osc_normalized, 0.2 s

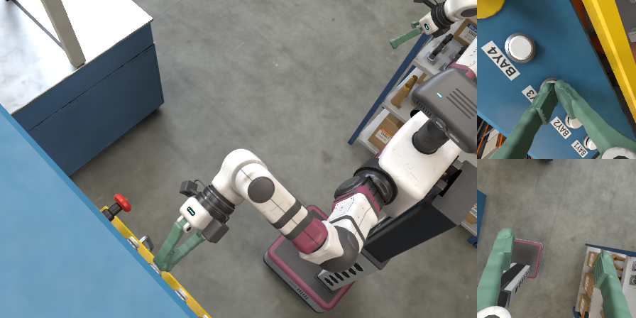R 290 -289 287, 43 4 -90, -4 -100 -7, 100. L 257 666 472, -1 92 -39, -30 -38 -88, 0. Camera 108 712 1203, 24 -35 -91, -72 -69 7

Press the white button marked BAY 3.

[0.000, 0.000, 0.000, 0.000, 0.000, 0.000, -1.00, 0.002, -0.041, -0.001, 0.000, 0.000, 0.000, 1.00]
